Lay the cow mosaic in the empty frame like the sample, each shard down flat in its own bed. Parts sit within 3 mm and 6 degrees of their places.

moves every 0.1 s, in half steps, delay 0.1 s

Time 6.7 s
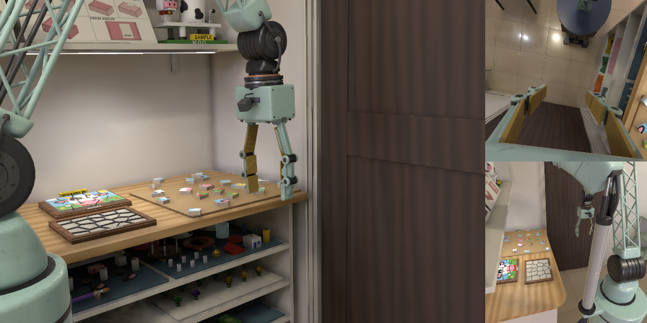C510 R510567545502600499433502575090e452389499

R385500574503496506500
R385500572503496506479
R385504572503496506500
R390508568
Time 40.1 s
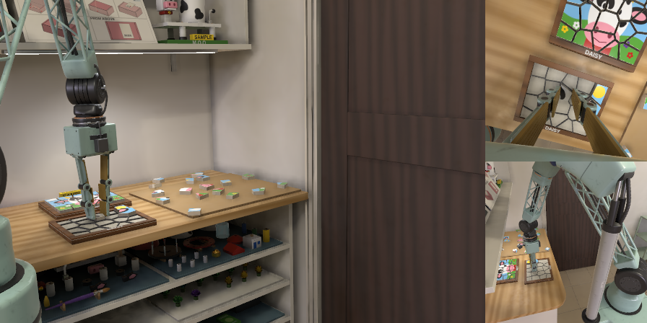C510 R397592597501600500568500573031e392403541

R500500500500500500510
R500500500500500500506
hold
hold
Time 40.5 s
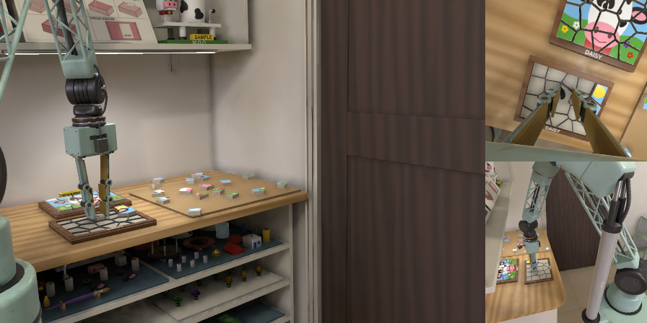C510 R397592597501600500568499573038e392403541

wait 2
R500492500
R500478500
R507470507500500500504
R518476521
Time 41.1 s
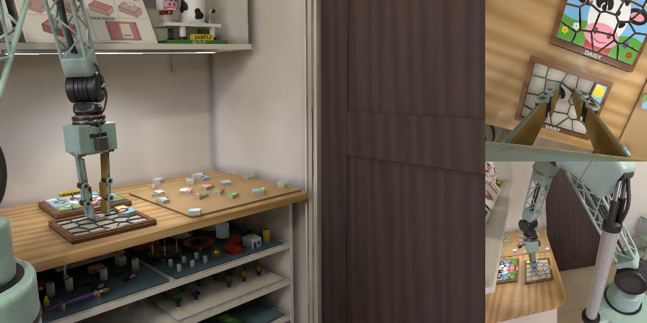C510 R397589597501600500568499573038e392401538

R540484544498498502509
R563484570
R583486591500496500504
R588492601
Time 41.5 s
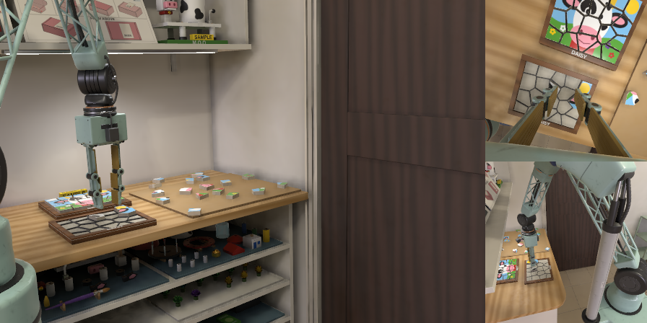C510 R407584608499600499567501574049e399405542

R592500602502496498504
R593506604504494497500
R585512595
R573516583504496497500
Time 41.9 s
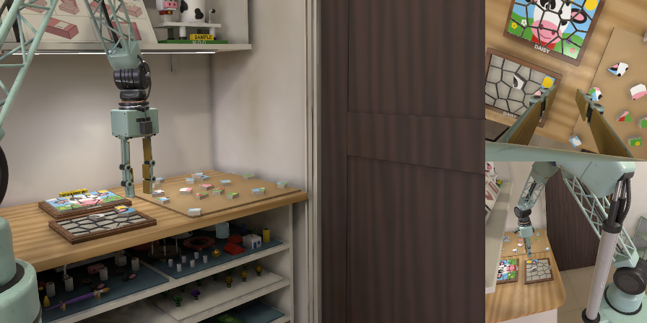C510 R426584630499600498564502577055e410416553

R555516562
R537512540
R520506521
R508502509
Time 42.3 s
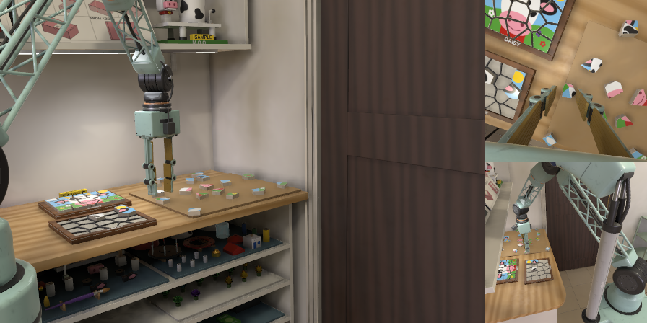C510 R437587641499600498563502578055e415423559

hold
hold
R498500500
R498506500
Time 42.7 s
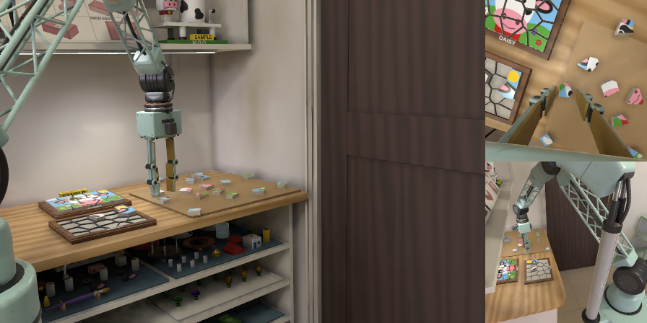C510 R437587642500600500563500578055e415422558

R498518500502502500500
R500526500
R500524500500502500500
R500518500
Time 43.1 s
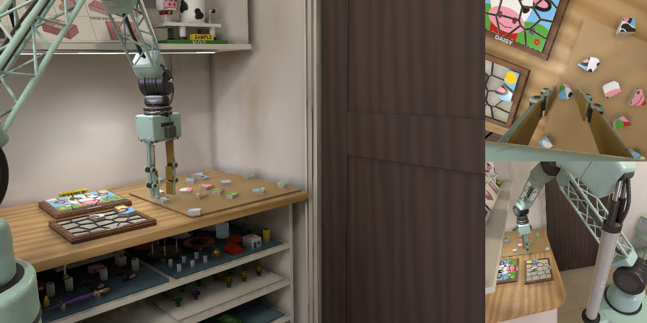C510 R437591642500600500564500577055e415424560

hold
R500504500
hold
R500502500500500500460
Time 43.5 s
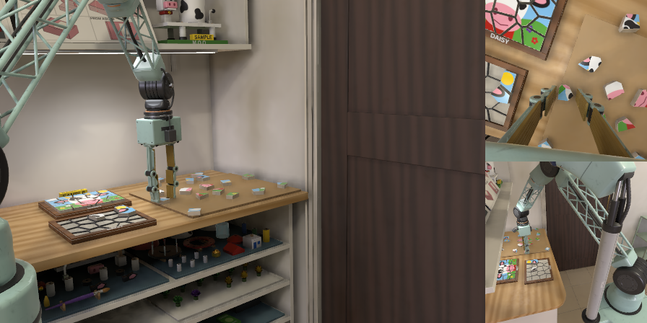C510 R437593642500600500564500577055e415425561

R500500500500500500460
R500500500500500500460
hold
R500500500500500500460
R500500500500500500490
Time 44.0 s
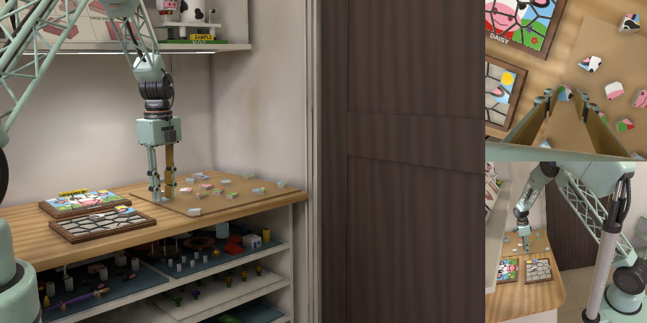C510 R437593642500600500564500577040e415425561

R500500500500500500490
R500500500500500500490
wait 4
R500484500
R500468498500498500500
R497466492500490500500
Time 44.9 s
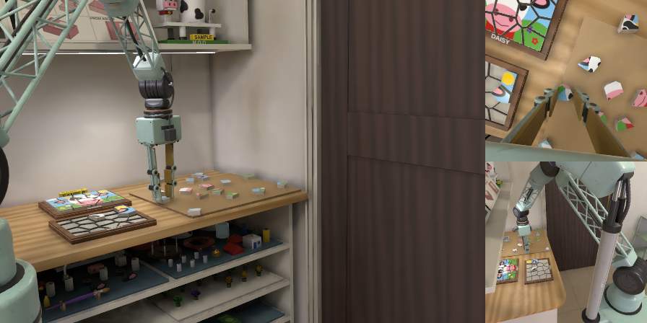C510 R437589642500600500564500577040e415423559

R491478483500476500500
R482482469500456500500
R478480455500438500500
R475484447498428500500
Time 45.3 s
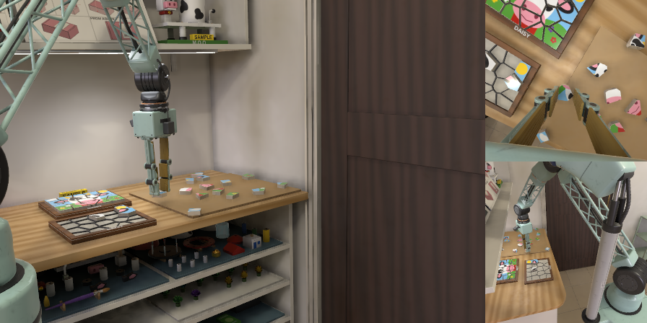C510 R434585636500600501537498593040e412417553

R472490444496424501500
R472494444496424501500
R472496442498422500500
R472498444498422500500
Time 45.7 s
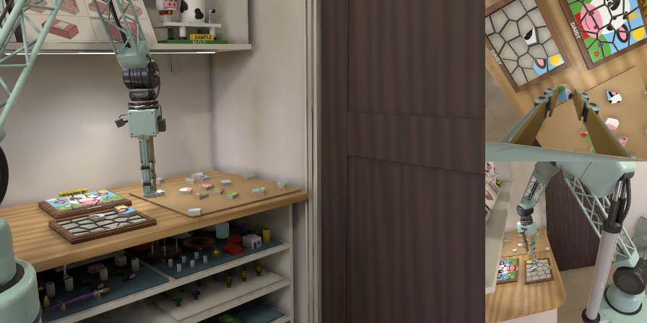C510 R428583624500600501481499598040e409410547

R472498444496422501500
R472498444496422501500
R472498444498424500500
R472502444498424500500
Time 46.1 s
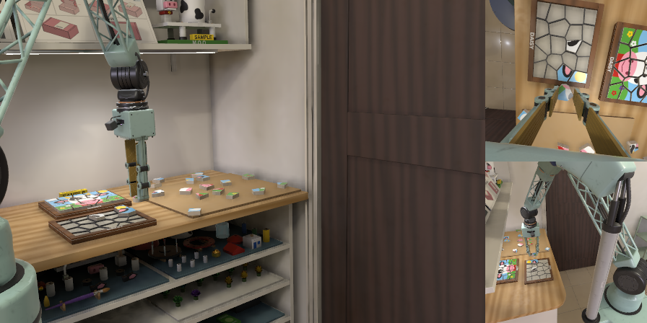C510 R422583612500600501430499572040e406405540

R472504444496422501500
R472508444496422501500
R472510446496426501500
R475508451498434500500
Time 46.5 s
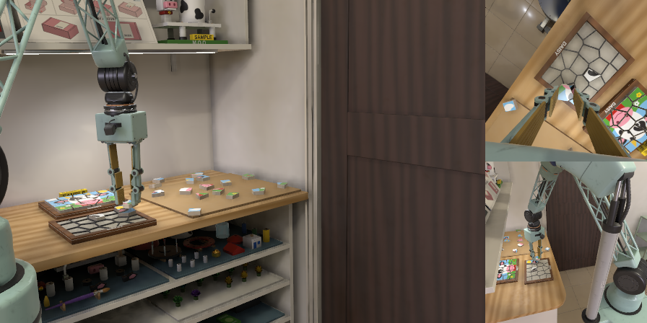C510 R416585600500600501403500522040e403401536

R481508461498446502500
R487504474498462502500
R493502485498478500500
R497500492498490500500
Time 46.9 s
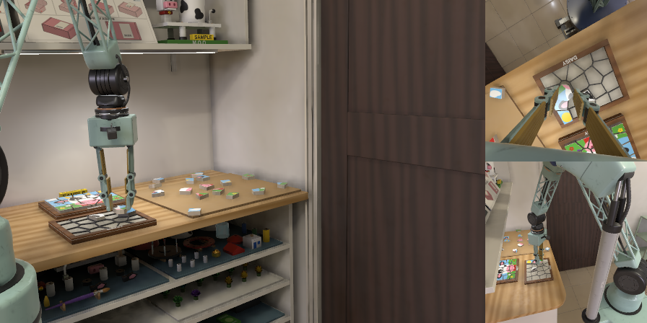C510 R413586594500600501400500492040e402400534

R499500496498496500500
hold
hold
R500508500
